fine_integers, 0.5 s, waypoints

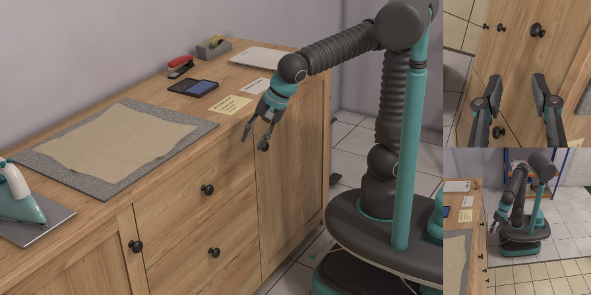R 291 402 228, 38 29 -88, 79 38 48, 36. Camera -501 1481 974, 56 -66 -49, -79 -61 -8
29130,40153,22823,15053,24554,6943,3590

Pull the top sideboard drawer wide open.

33992,47508,14923,22938,21602,9774,3592
